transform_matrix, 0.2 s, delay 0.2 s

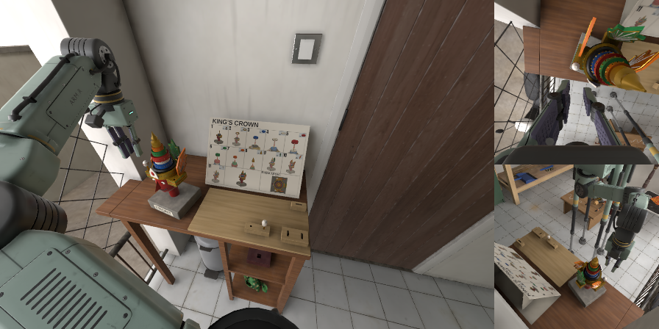R 660 395 274, 0 2 -100, 3 -100 -3, 22. Camera 242 7 567, 79 7 -61, 8 -100 0
matrix: 1.000 0.028 -0.002 0.660 0.028 -0.999 0.025 0.395 -0.001 -0.025 -1.000 0.274; gripper: 0.022

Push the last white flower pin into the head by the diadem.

matrix: 0.999 0.047 0.001 0.622 0.047 -0.999 0.014 0.315 0.002 -0.014 -1.000 0.268; gripper: 0.025
